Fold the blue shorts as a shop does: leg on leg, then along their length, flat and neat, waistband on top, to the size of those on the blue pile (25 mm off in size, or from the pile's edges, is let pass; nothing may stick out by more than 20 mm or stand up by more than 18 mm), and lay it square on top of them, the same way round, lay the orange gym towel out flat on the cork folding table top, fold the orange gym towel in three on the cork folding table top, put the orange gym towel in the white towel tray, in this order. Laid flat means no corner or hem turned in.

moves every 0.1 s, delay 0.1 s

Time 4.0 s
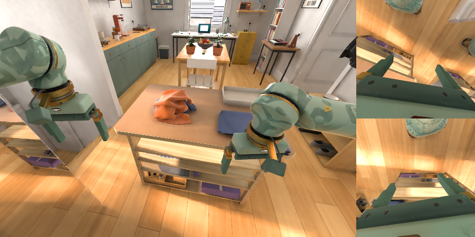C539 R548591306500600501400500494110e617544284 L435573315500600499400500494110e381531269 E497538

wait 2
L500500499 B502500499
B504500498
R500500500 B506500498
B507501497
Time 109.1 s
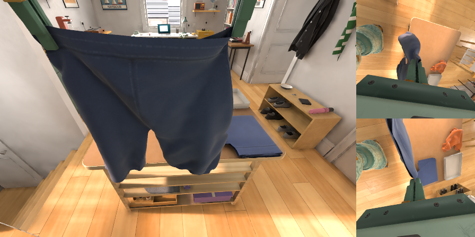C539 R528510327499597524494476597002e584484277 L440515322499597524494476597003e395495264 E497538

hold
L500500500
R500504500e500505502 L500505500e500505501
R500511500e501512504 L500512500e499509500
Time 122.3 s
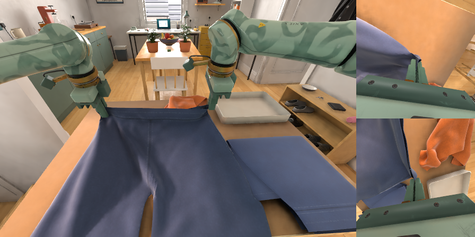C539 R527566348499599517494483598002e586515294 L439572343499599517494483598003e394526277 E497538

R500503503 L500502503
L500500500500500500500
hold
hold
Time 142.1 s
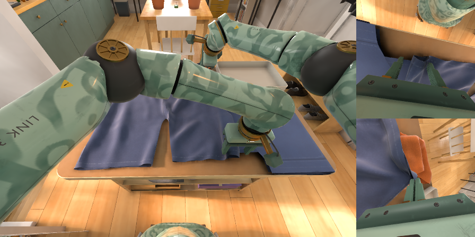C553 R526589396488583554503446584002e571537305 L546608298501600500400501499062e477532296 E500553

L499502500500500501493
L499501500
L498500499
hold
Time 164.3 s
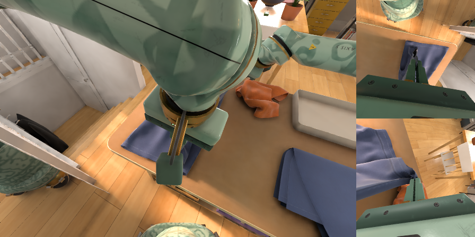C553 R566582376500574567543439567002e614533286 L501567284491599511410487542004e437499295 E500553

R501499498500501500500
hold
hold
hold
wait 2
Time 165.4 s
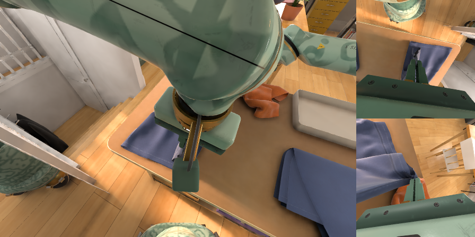C553 R570583373501577563543442570002e616532283 L506567282493599510410489543004e442499295 E500553

R526505484491501499500 L525503489498500498500e524507501
R526505484491500499500 L525503489498500498500
R526505485491500499500 L525503489498500498500
R524504486492501499500 L524503490498500498500
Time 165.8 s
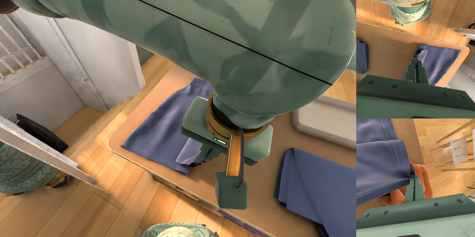C553 R582586367503585553542451576002e621531279 L517569278495600507410492543004e452501295 E500553

R521503487493501500500 L521503491
R515503490494500500500 L515502494499500499500
R510502494496500499500 L509500496499500499500
R505500497 L504500498
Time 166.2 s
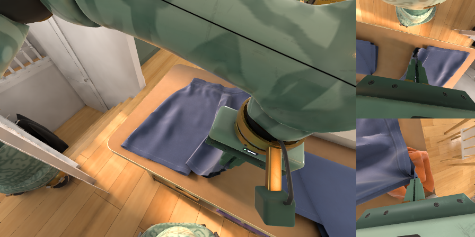C553 R591588362503590543542459581002e624531275 L526571275496600505410494543004e461502294 E500553

hold
hold
hold
hold
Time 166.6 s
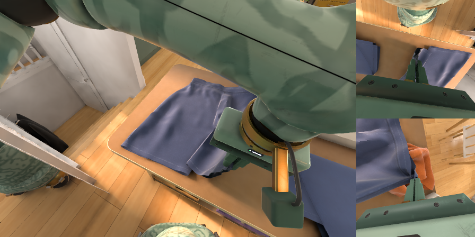C553 R592588361504591542542460581002e624531275 L527571275497600504410495543004e462503294 E500553

hold
hold
hold
hold
R496495502501500500500 L498492500
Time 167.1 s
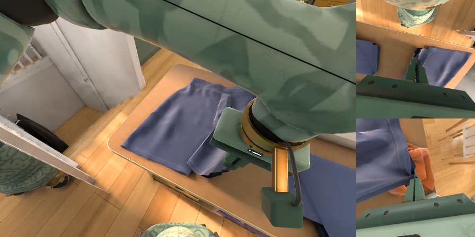C553 R592588362504591542542460581002e624531275 L527571275497600504410495543004e461503294 E500553

R491491505502500500500 L496484500
R485486509503500500500 L492476502501500500500
R481483511505500499500e491491510 L489472503502500501500e488485495
R479483512506500499500 L487473504e485485495
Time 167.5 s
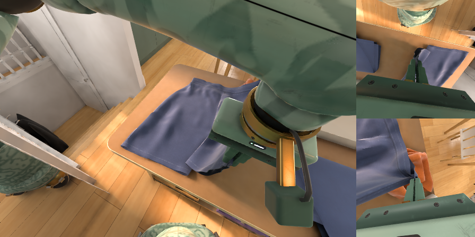C553 R588584364504589545542458580002e622530277 L525565275497600505410495543004e459499292 E500553

R478485513506500499500 L484478505501500502500e484486495
R478491513505500500500 L482486507501500502500
R478496513505500500500 L480494508502500501500
R478498513504500500500 L476500509502500501500
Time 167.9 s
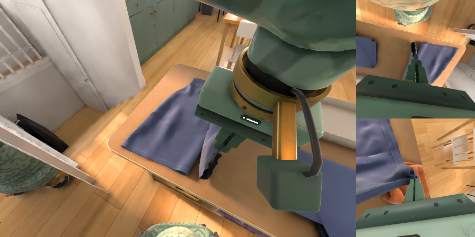C553 R579578369505586552542451577002e618527282 L519555278495600507410493543004e452493291 E500553

R477499512503500500500 L472503511502500502500
R478499512503500500500 L470504512
R479499512503500500500 L469505512501500501500
R481500511503499500500 L470506512502500501500e471509504
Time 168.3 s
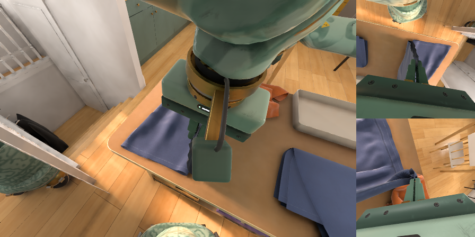C553 R569578375505583555542448574002e611527287 L507556283494599510410490543004e441494292 E500553

R482500510504499501500 L471506512502500502500
R483501510 L473508511
R484502510502500500500 L475509511
R484505509 L475512510
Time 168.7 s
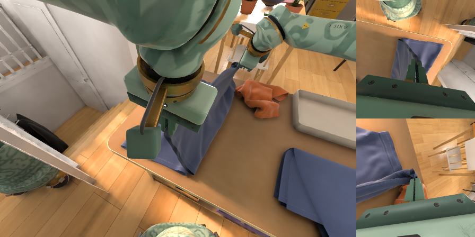C553 R560579379503581558542446573002e606528292 L495560288492599512410488543004e428498293 E500553

R485507508502499500500 L475515510499500501500
R486509508 L476517509
R487510509501499500500 L477519509
R488511508501499500500 L477520509500500501500e479521501
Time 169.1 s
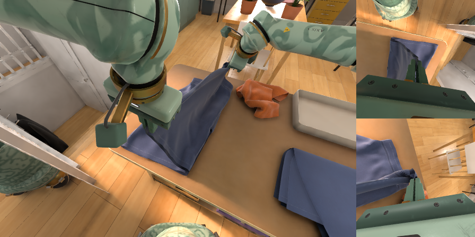C553 R553582383502580560541445572002e600530295 L484566293492599511410488543004e417504293 E500553

R488512507502499500500e494504502 L478521509e480522500
R488511507502499500500e488506506 L480521508500499501500e482521500
R488512508501499500500e487510506 L482521508
R488511507501499500500 L483521507499500500500
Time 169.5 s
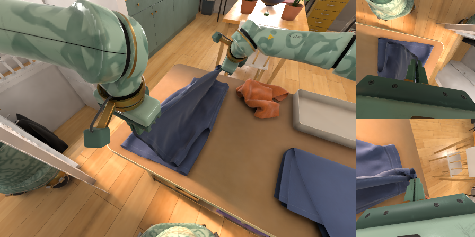C553 R548587386501579561540444572002e595533298 L474576296491599510410488543004e408514293 E500553

R489514506501499500500 L483523506
R490513507501498500500 L484524506499500500500
R490514506 L486525506498500500500
R490515506501499499500 L487526505
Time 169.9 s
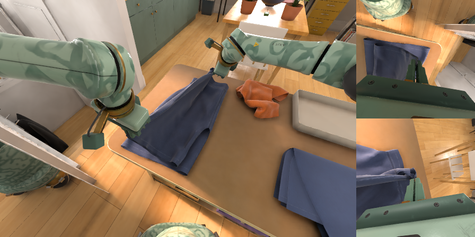C553 R543593389499579561539444573002e589538301 L467586300491599509410488543004e400523291 E500553

R491515506501498499500 L487526505499500499500
R492515505 L489526505499500499500
R493513504500499500500 L491524504
R495510503 L493517502499500500500
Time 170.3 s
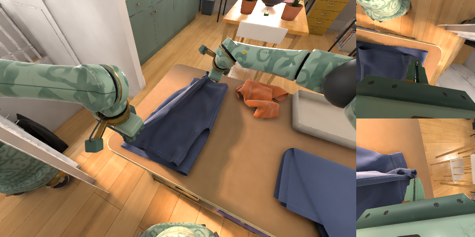C553 R538600392498579561537443574002e584542302 L462598302492600506410491543004e395533289 E500553

R497506502 L496511501
hold
hold
hold
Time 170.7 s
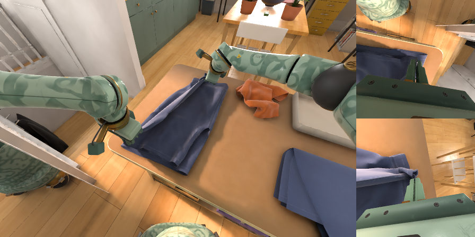C553 R537603393498579561536444574002e581544303 L459603303493600505410491544004e393537288 E500553

R499501501 L500502499499500499500
R497502502499500499500 L499505500
R495504503498501497500 L499508500498499498500
R494505504497502496500 L499510500498500497500
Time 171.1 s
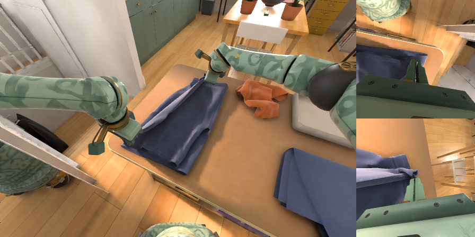C553 R536604393499580560536444575002e580545303 L459605303494600504410493543004e393538287 E500553

R492506504497501496500 L499510500498500496500
R493505504497501496500 L499509500497500497500
R495504503498501497500 L499507500498500498500
R497502502499501498500 L500505500499500498500
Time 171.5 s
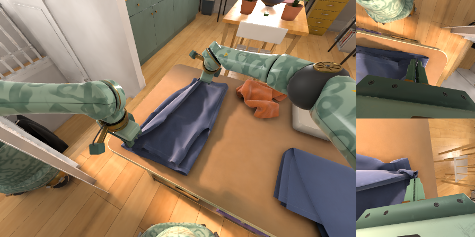C553 R533607395504583556534446577002e570546305 L459609303499600501410499543004e391542285 E500553

hold
R500500500 L500500499
hold
hold
R500499499500500500510 L499500499500500500505
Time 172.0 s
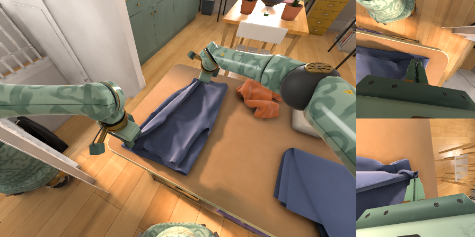C553 R532608396506583555534446577002e566546305 L459610303500600500410500543004e390543284 E500553

R499500500500500500507 L498500500
R498501501500500500505 L498499501500500500509
R496501501 L497499502
R497500501501500500507 L496499502500500500510
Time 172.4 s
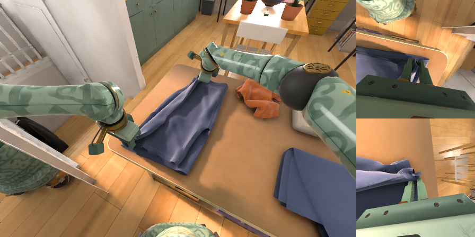C553 R532608396505583555534446577015e566547305 L458610303500600500410500543018e390543284 E500553

R498500501 L496499501
R498500501 L497500501
R498500500
hold
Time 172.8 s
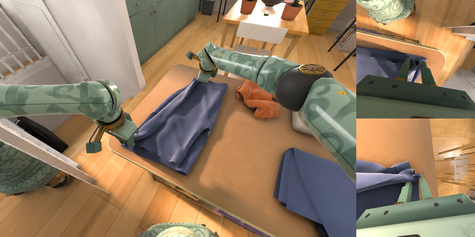C553 R531608396505583556534446577022e564547305 L456610304500600500410500543028e388543283 E500553

hold
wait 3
R500498500
hold
R499499500
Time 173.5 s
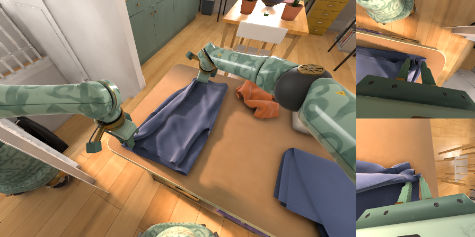C553 R530608396505583556534446577022e564547305 L456610304500600500410500543028e388543283 E500553

hold
hold
R497500501501500500500 L497499501501500502500
R493500503502499501500 L493499504503500504500
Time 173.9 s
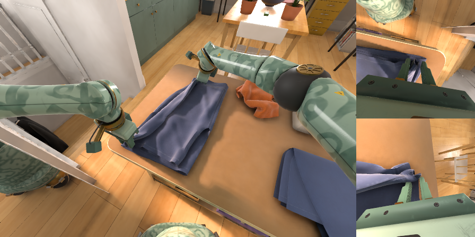C553 R530608397505583556534446577022e563547305 L456610304500600500410500543028e388543283 E500553

R488500505504499502500 L489499507504500507500
R485500507506499503500 L485498509505500509500
R483499508506499504500 L483498510506500510500
R483499509507499504500 L481497510506500510500
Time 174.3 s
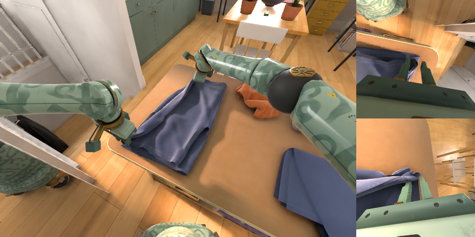C553 R525609399502580560534443574022e560549304 L452610307491599505410489543028e389541284 E500553

R483499508507498504500 L482497510506500509500
R486498506506498504500 L484497509506500508500
R490498504505499503500 L489497506504500506500
R494499503503499502500 L493498504502499504500
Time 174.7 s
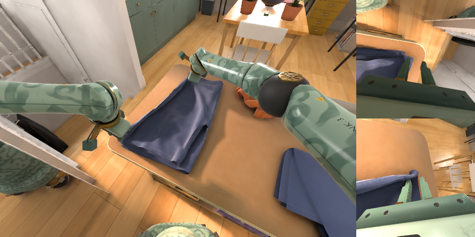C553 R519608402496574567536438570022e556551304 L444609312477596514413474542028e389539284 E500553

L496499502
L499499500501500501500
R500499500
hold
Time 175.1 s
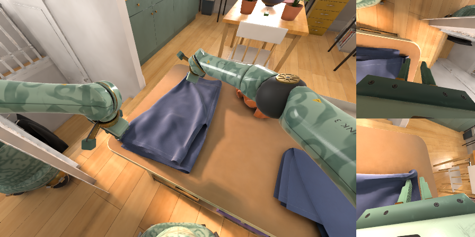C553 R517608403495572569537437569022e555552304 L442608313474595516414469541028e389538284 E500553

R500498500501500500503 L500499500
R500494499 L501493502
R501487497500500500505 L503485505501500499503
R502479494 L505477508503501498500
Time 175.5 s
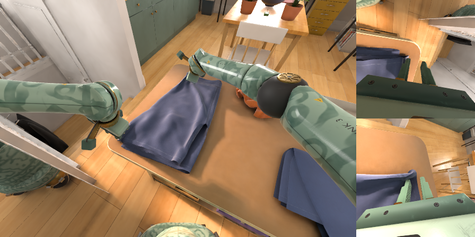C553 R517607403495572569537437568025e556551304 L442607313473595516414469541028e390538284 E500553

R503473492500501500504 L506471510504501497503e498489498
R505472489499501500500 L507471512503502497500
R507474487497500500503 L507474514503503498500
R509477485495501499500 L508477515502505499500
